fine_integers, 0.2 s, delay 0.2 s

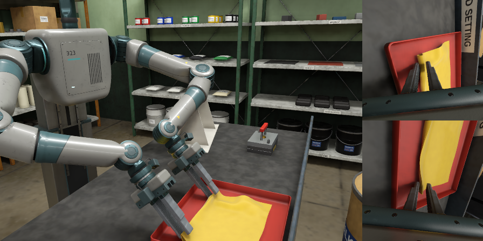R 763 -160 34, 65 15 -75, 73 17 67, 20. L 713 52 32, 65 15 -74, 72 17 67, 20. Base. Camera 1184 -670 563, -61 73 -31, 77 63 -2
76343,-16020,3413,16055,20229,7757,2021,71325,5166,3224,15960,20183,7724,2028,0,0,0

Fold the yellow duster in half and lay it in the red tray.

72367,-17014,10671,16062,20233,7752,6114,67320,4248,10425,15948,20186,7738,6028,0,-3,1
